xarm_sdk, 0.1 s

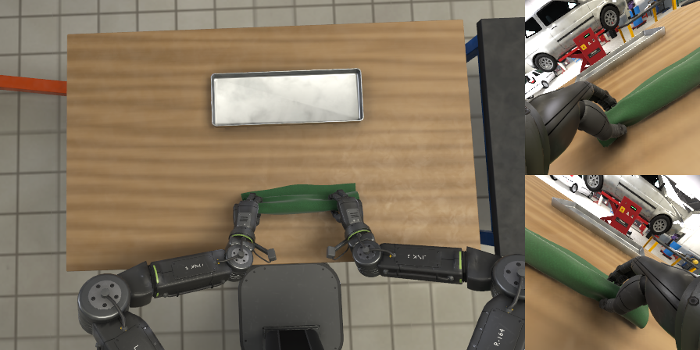R 467 -98 879, 19 22 -96, 98 -1 20, 24, tips 13 19 105, 20 56 106, 5 55 106, -8 36 47, -18 35 43. L 466 111 879, 18 -22 -96, -98 1 -19, 25, tips 14 -18 105, 21 -56 106, 6 -55 106, -8 -34 49, -18 -34 44. Base. Camera 473 90 1939, 8 0 -100, -4 -100 -1
right.set_servo_cartesian([466.6, -97.7, 878.8, 168.4, -12.3, 91.9])
right.set_gripper_position(249)
right.move_thumb(12.8, 19.4, 105.1)
right.move_index(20.4, 56.2, 105.8)
right.move_middle(4.6, 54.9, 106.0)
right.move_ring(-8.1, 35.7, 47.0)
right.move_little(-18.1, 34.8, 43.1)
left.set_servo_cartesian([466.5, 111.3, 878.8, -168.7, -12.2, -93.3])
left.set_gripper_position(264)
left.move_thumb(13.8, -17.9, 105.2)
left.move_index(20.7, -55.8, 106.1)
left.move_middle(5.9, -55.1, 105.8)
left.move_ring(-8.2, -33.9, 48.7)
left.move_little(-17.8, -33.7, 43.8)
base.move(0.0, 0.0, 0.0)

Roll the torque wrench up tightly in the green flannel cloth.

right.set_servo_cartesian([469.7, -97.9, 882.3, 195.1, -11.9, 86.2])
right.set_gripper_position(90)
right.move_thumb(14.5, 42.6, 98.1)
right.move_index(19.1, 44.6, 103.0)
right.move_middle(4.4, 44.0, 101.8)
right.move_ring(-8.5, 35.4, 47.2)
right.move_little(-17.7, 34.7, 43.3)
left.set_servo_cartesian([469.7, 112.1, 881.3, -195.4, -12.2, -87.0])
left.set_gripper_position(105)
left.move_thumb(14.8, -41.9, 98.2)
left.move_index(18.7, -42.8, 102.1)
left.move_middle(4.9, -43.1, 101.6)
left.move_ring(-8.2, -34.6, 47.9)
left.move_little(-17.6, -34.0, 43.4)
base.move(-0.1, 0.1, 0.0)
